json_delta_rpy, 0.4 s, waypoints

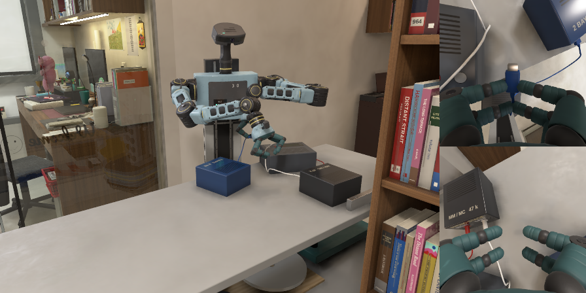R 640 82 128, 49 30 -82, 16 -95 -25, 26, tips 19 -21 109, 19 21 109, -19 21 109, -19 -21 109. L 369 48 119, 28 -18 -94, 6 -98 21, 10, tips 19 13 106, 19 -14 107, -19 -5 108, -19 5 108. Base. Camera 1819 -286 559, -94 13 -30, 15 99 -2

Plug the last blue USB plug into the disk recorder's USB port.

{"right": {"position": {"x": -0.1, "y": 0.1, "z": 0.1}, "rotation": {"roll": -0.5, "pitch": -0.1, "yaw": -0.7}, "thumb": {"thumb_x": 0.0, "thumb_y": -0.2, "thumb_z": 0.1}, "index": {"index_x": 0.0, "index_y": -0.1, "index_z": -0.1}, "middle": {"middle_x": 0.0, "middle_y": 0.4, "middle_z": 0.1}, "ring": {"ring_x": 0.0, "ring_y": 0.2, "ring_z": -0.2}}, "left": {"position": {"x": -0.1, "y": 0.1, "z": 0.1}, "rotation": {"roll": 0.6, "pitch": 0.5, "yaw": 0.3}, "grip": 0.00, "thumb": {"thumb_x": 0.0, "thumb_y": -17.1, "thumb_z": -15.1}, "index": {"index_x": 0.0, "index_y": 24.5, "index_z": -27.6}, "middle": {"middle_x": 0.0, "middle_y": 23.7, "middle_z": -31.3}, "ring": {"ring_x": 0.0, "ring_y": -23.7, "ring_z": -31.4}}, "base": {"forward": -65.7, "left": 78.0, "turn_left": -2.6}}
